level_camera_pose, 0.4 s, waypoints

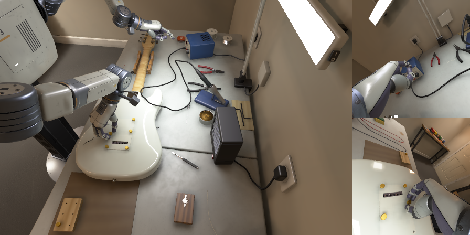R -252 634 417, 0 100 0, -67 0 -75, 17, tips 15 31 124, 23 63 125, 7 63 125, -10 41 66, -21 39 60. L -79 578 938, 36 93 9, -90 37 -22, 0, tips 33 -78 94, 29 -110 121, 5 -40 64, -10 -37 59, -22 -37 54. Base. Camera 716, 0 79 61, 100 0 0
R437659354500600500433500425017t500500500i500500500m500500500r500500500l500500500 L480645485536593509410537478000t500500500i500500500m500500500r500500500l500500500 B500500500

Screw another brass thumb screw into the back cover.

R437659354500600500431500428006t500506500i500494500m500493500
